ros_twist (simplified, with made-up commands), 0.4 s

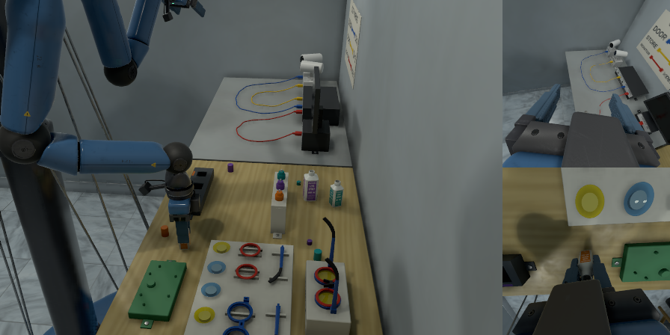R 255 -186 43, 0 0 -100, -16 -99 0, 26. L 354 571 458, 49 65 -58, 80 -61 0, 94. Base. Camera 250 -1130 766, 17 85 -49, 98 -19 0

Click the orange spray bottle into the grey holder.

right_twist: {linear: {x: 0.021, y: 0.085, z: 0.103}, angular: {x: 0.02, y: -0.01, z: -0.04}}
right_gripper: {position: 0.018}
left_twist: {linear: {x: 0.000, y: 0.000, z: 0.000}, angular: {x: 0.00, y: 0.00, z: 0.00}}
left_gripper: {position: 0.094}
cmd_vel: {linear: {x: 0.000, y: 0.000}, angular: {z: 0.000}}
